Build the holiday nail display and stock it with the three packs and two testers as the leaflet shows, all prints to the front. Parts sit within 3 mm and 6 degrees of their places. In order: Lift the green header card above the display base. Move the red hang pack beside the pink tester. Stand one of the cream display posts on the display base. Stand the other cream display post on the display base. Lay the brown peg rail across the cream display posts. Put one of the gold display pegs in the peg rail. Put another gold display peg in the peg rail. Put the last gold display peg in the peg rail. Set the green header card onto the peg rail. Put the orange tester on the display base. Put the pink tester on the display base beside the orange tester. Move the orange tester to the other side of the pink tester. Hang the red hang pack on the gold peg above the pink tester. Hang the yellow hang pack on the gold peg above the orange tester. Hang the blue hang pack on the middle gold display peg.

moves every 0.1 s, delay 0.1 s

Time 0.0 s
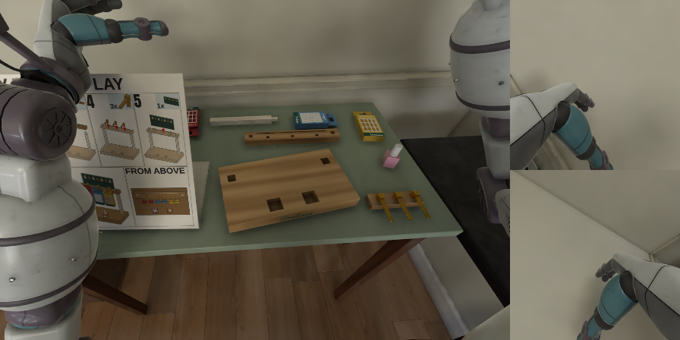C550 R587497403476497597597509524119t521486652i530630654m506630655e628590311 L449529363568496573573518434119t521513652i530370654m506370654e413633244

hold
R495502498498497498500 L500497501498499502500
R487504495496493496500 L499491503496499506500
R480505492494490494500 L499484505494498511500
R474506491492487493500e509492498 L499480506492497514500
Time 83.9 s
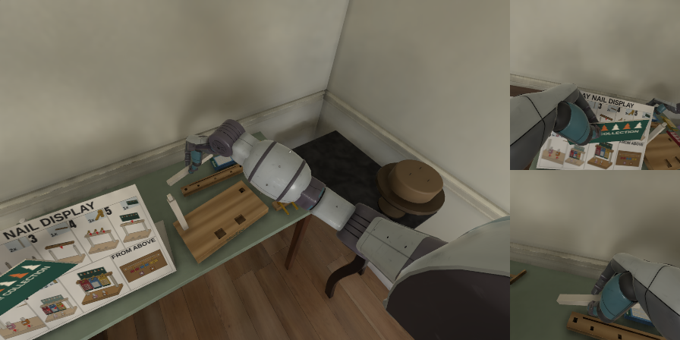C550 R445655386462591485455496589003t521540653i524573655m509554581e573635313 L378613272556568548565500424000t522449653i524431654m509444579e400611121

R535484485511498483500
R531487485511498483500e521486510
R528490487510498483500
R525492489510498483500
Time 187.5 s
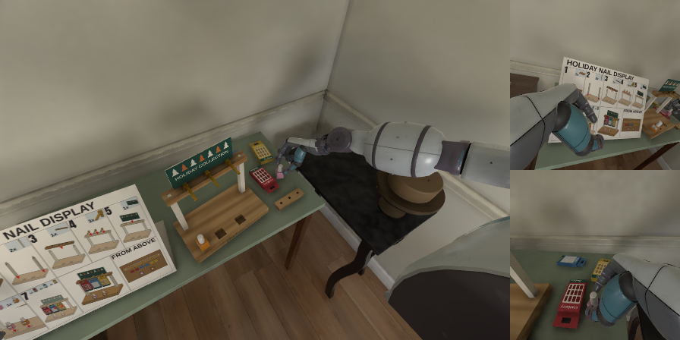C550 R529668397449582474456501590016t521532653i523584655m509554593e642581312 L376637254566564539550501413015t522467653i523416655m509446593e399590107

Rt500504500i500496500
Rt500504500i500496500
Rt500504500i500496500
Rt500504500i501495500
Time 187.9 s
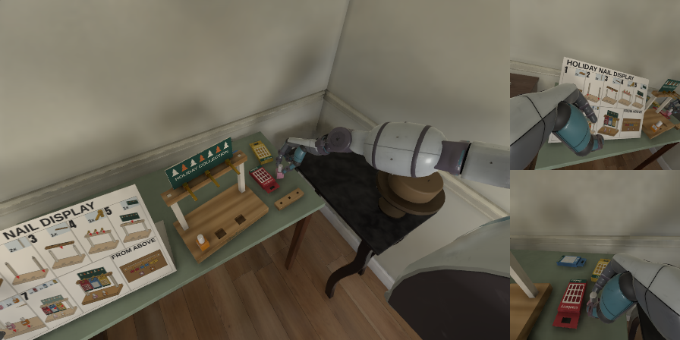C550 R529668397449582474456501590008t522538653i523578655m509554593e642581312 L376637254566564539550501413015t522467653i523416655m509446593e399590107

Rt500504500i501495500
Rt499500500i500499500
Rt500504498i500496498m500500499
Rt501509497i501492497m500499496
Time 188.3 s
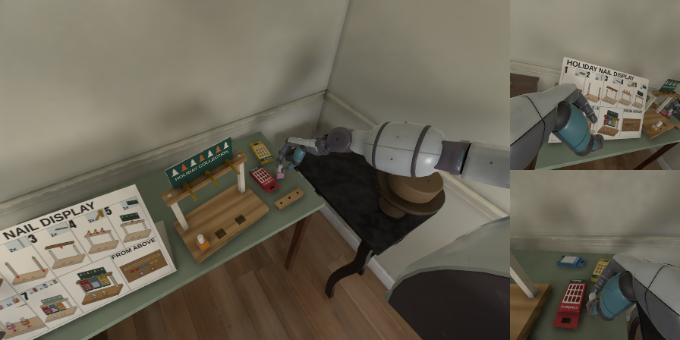C550 R529668397448582474456501590004t522540654i524575655m509554593e642581312 L376637254566564539550501413015t522467653i523416655m509446593e399590107

R500499500t501512496i502489496
R500488500t501511497m500500496
R499476499500501500500m500500496e507483500
R494474492500504500500m500500496
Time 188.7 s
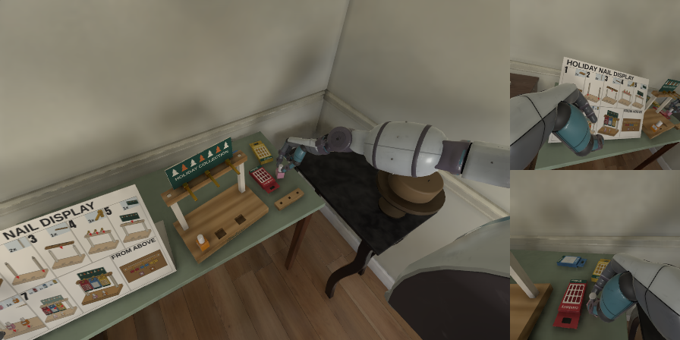C550 R529667397448582474456501590002t521542653i524574654m509554589e642580312 L376637254566564539550501413015t522467653i523416655m509446593e399590107

R487479483500507500500m500500496
R484486477500509500500m500500496
R483490477500509500500e506500492
R483496478500509500500m500500496e504511489
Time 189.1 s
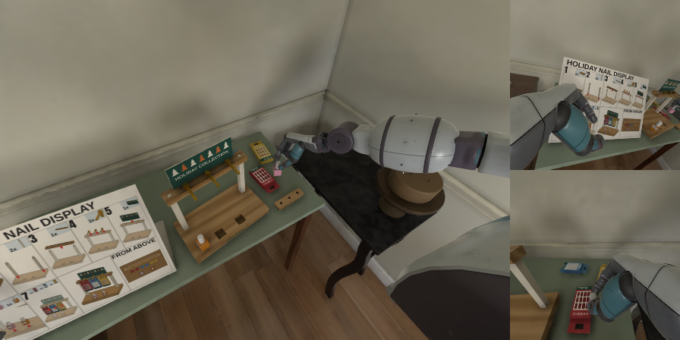C550 R525657391446582479464501593002t521542653i524574654m509554584e646572311 L376637254566564539550501413015t522467653i523416655m509446593e399590108

R484499478500510500500
R482498476500511500500
R476498470500513500500t502510497m500501498
R471497464500515500500
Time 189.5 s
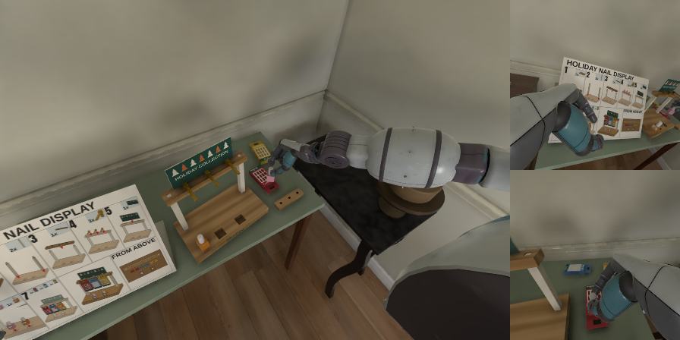C550 R517656382444582486478501598002t521542653i524574654m509554580e647578306 L376637254566564539550501413015t522467653i523416655m509446593e399590108

R469496460501517500500
R468496458501518500500
R467496457500519500500e473556488
R466497457500519500500e464560489
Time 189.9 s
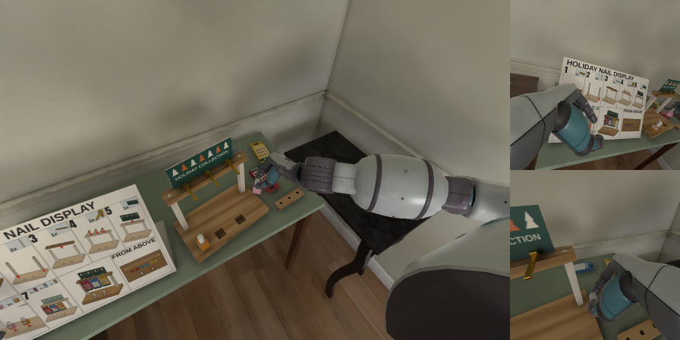C550 R504655366443582500502501600002t522542653i524574654m509555579e643596300 L376637254566564539550501413015t522467653i523416655m509446593e399590108

R465497456500519499500e454565486
R465497456500518499500e445567483
R464498455500518499500e437566480
R465500456500518499500e431562478
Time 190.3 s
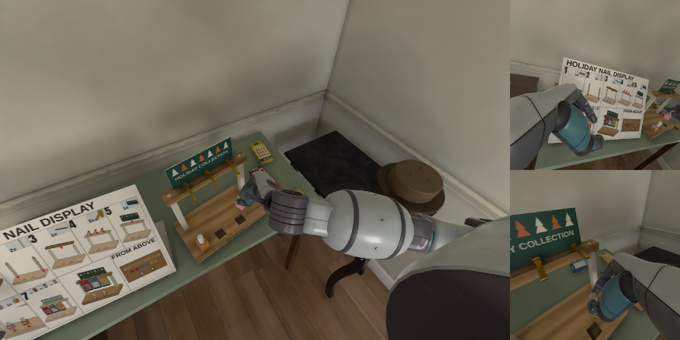C550 R490653348445582516529501596002t522542653i524574654m509555579e625622293 L376637254566565539550501413015t522467653i523416655m509446593e399590107

R467500459500518499500e430553476 L500499500
R471506463499515499500e439541477
R481513477499509499500e463524483
R491519490e486510490
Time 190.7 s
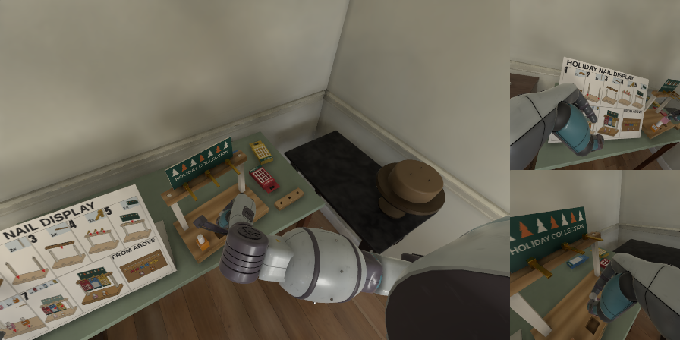C550 R477653332450582530552501585002t522542653i524574654m509555579e599644284 L376637254566564539550501413015t522467653i523416655m509446593e399590108

R497514497e497503496
R499505500500500500500e499500499
R500501500
hold
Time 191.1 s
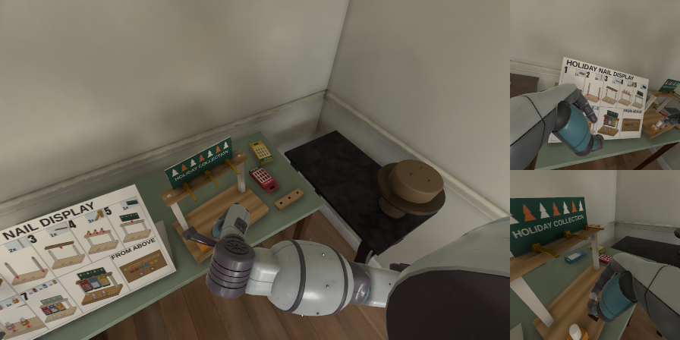C550 R475658329452582531555501584002t522542653i524574654m509555579e595646281 L376637254566565539550501413015t522467653i523416655m509446593e399589107

hold
hold
hold
R500503500498499501500
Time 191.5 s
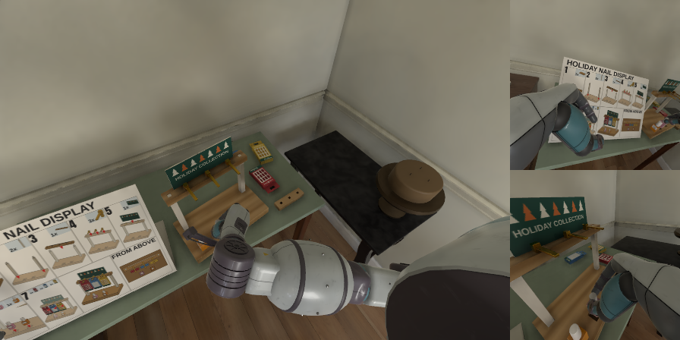C550 R475658329452582531555501584002t522542653i524574654m509555579e595646281 L376637254566564539550501413015t522467653i523416655m509446593e399590107

R499506500496498501500
R500507501497498501500
R500507501498498502500
hold
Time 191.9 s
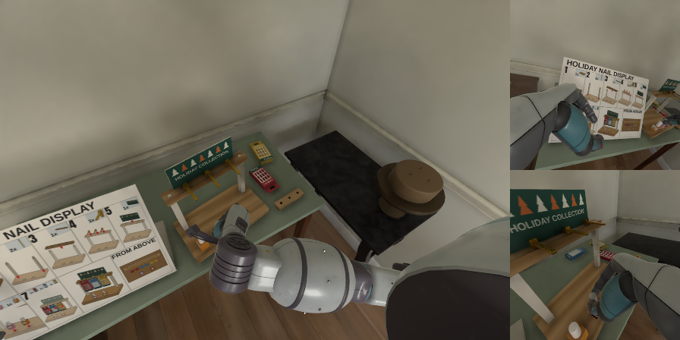C550 R475661329450582527553505585002t522542653i524574654m509555579e597646281 L376637254566564539550501413015t522467653i523416655m509446593e399590107

hold
hold
R500500500
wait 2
R500502501500500499500
R500504501
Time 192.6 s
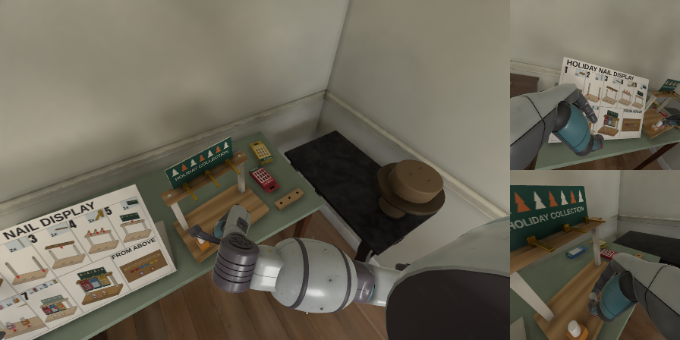C550 R475661329449582526552506585002t522542653i524574654m509555579e598645280 L376637254566564539550501413015t522467653i523416655m509446593e399590107

hold
R500502500
hold
hold
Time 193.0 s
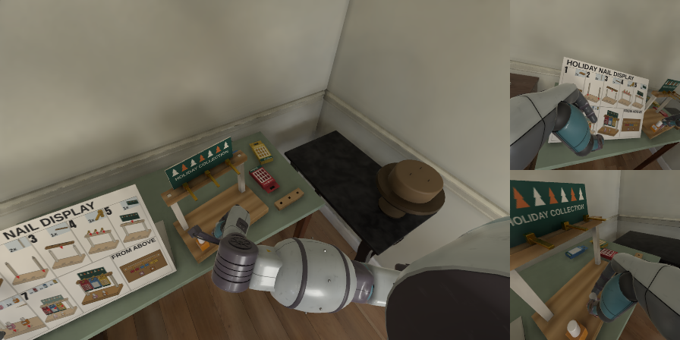C550 R475662330450582526552505585002t522542653i524574654m509555579e598645280 L376637254566564539550501413015t522467653i523416655m509446593e399590107

hold
R500504500499500501500
R500509501499501501500
R500507501499501501500
hold
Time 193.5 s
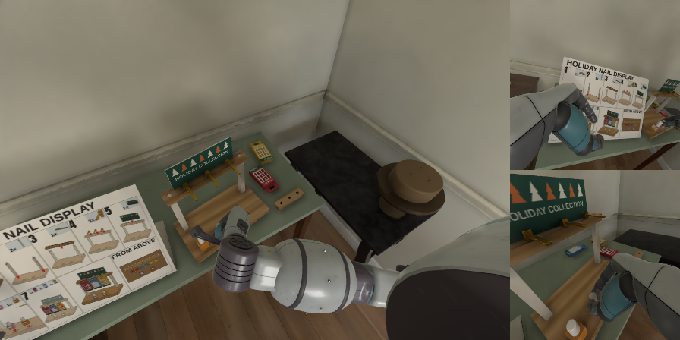C550 R475664330449582525552507585002t522541653i524574654m509555579e598645279 L376637254566564539550501413015t522467653i523416655m509446593e399590107

Ri501492498m500501500
hold
hold
R501502500499499500500e503498504
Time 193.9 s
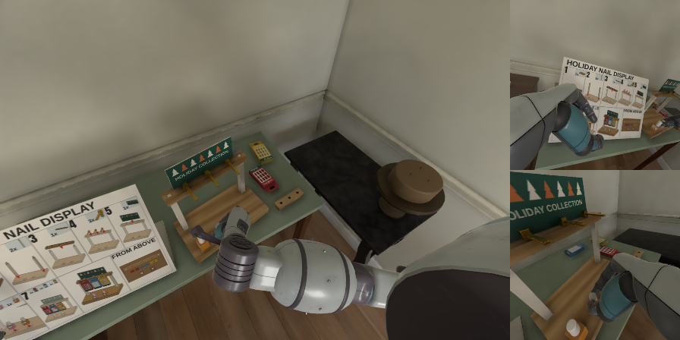C550 R475665330448582525553507585003t522541653i524573654m509556579e598646279 L376637254566564539550501413015t522467653i523416655m509446593e399590108

Re504497504
R500502501499499500500
hold
hold
